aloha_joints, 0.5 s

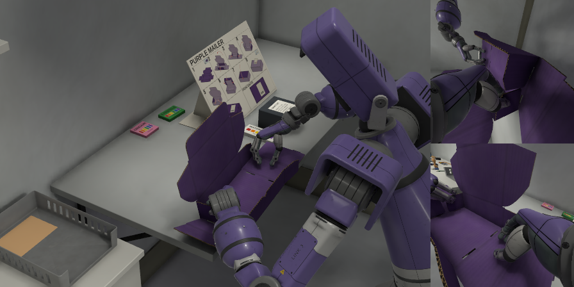R joints 69 67 -52 117 75 -43 26, 477 -167 77, -10 38 -92, 92 38 6, 24, tips 16 27 125, 21 66 126, 4 66 125, -13 67 122. L joints 44 41 -24 120 63 -56 -78, 496 107 59, 70 -11 -70, 16 99 1, 0, tips 19 -40 124, 20 -52 125, 5 -49 122, -11 -40 115. Torso joints 375. Base. Camera -322 1396 1273, 45 -71 -54, -85 -53 0
[0.776, 0.723, -0.421, 2.103, 1.092, -0.981, -1.355, 0.00, 0.019, -0.040, 0.124, 0.020, -0.052, 0.125, 0.005, -0.049, 0.122, -0.011, -0.040, 0.115, 1.207, 1.175, -0.900, 2.041, 1.304, -0.756, 0.454, 0.25, 0.016, 0.027, 0.125, 0.021, 0.066, 0.126, 0.004, 0.066, 0.125, -0.013, 0.067, 0.122, 0.375, 0.000, 0.000, 0.000]

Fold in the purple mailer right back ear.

[0.786, 0.710, -0.438, 2.053, 1.114, -0.991, -1.366, 0.00, 0.019, -0.074, 0.106, 0.019, -0.031, 0.115, 0.005, -0.045, 0.120, -0.013, -0.049, 0.122, 1.224, 1.180, -0.847, 1.953, 1.291, -0.824, 0.780, 0.35, 0.015, 0.022, 0.124, 0.021, 0.072, 0.126, 0.004, 0.072, 0.125, -0.013, 0.071, 0.122, 0.375, 0.000, 0.000, 0.000]
